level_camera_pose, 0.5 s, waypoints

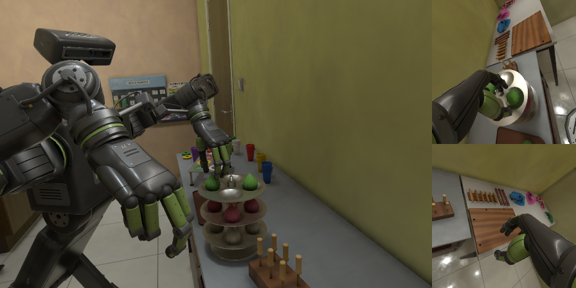R -91 208 320, 0 100 1, 84 0 -55, 43, tips 15 17 125, 24 76 125, 6 76 125, -10 40 66, -22 39 59. L -26 252 681, 1 100 0, -61 0 79, 43, tips 15 -18 124, 24 -76 126, 6 -76 126, -10 -40 66, -22 -39 60. Base. Camera 479, -2 25 97, 100 7 0
R477552330500600501584500445043t500500500i500500500m500500500r500500500l500500500 L494563420501600500439500579043t500500500i500500500m500500500r500500500l500500500 B500500500

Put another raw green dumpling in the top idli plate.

R477552330500600501584500445044t500501500l500500499 L504570466500600500417500556050t500504500i500496500m500496500
